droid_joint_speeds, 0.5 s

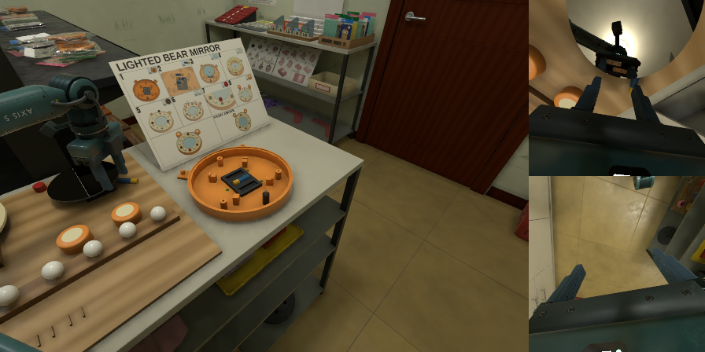R joints -9 116 23 120 -62 87 -143, 341 -338 208, 0 0 -100, 0 100 0, 110. L joints 90 72 -94 78 -89 86 -77, 462 511 56, 0 0 -100, 99 14 0, 50. Torso joints 309. Base. Head 17 39. Camera 111 25 448, 74 23 -63, 30 -96 0

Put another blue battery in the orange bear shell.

[0.00, 0.00, 0.00, 0.00, 0.00, 0.00, 0.00, 0.00, 0.01, -0.21, 0.03, -0.27, -0.01, 0.03, 0.08, 0.69, 0.000, 0.000, 0.000, 0.000, 0.00, 0.00]
